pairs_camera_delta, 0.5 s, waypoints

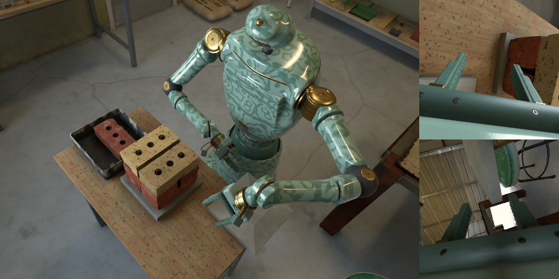R 123 112 1217, 62 76 -22, -26 46 85, 61. L 12 231 926, -69 41 59, -52 -85 -1, 71. Base. Camera 1762, 9 -62 -78

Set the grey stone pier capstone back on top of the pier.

R: position x=+0 y=+0 z=+0 | L: position x=+110 y=+87 z=+3 rotation rx=+15.0 ry=-15.0 rz=+6.7 grip=-8 | base forward=+0 left=+0 turn_left=+0.0
